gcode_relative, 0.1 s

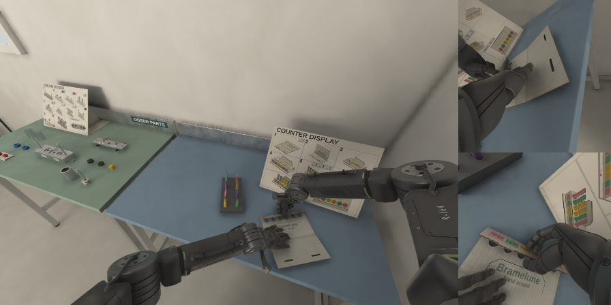R 474 -325 22, -39 11 -92, 88 -24 -40, 19, tips 14 20 104, 24 53 104, 9 51 101, -8 34 55, -18 33 50. L 363 -224 -5, 0 1 -100, -32 95 1, 23, tips 46 -87 62, 23 -121 81, 11 -126 88, -14 -122 82, -33 -103 71. Base. Camera 133 -21 691, 74 -17 -65, -22 -98 0

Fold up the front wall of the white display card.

T1 G91 G1 X0.0 Y0.0 Z0.0 A0.0 B0.0 C0.0 S21.1
T2 G91 G1 X0.0 Y0.0 Z0.0 A0.0 B0.0 C0.0 S8.0
T2 M100 (middle) -1.2 -0.6 -0.5
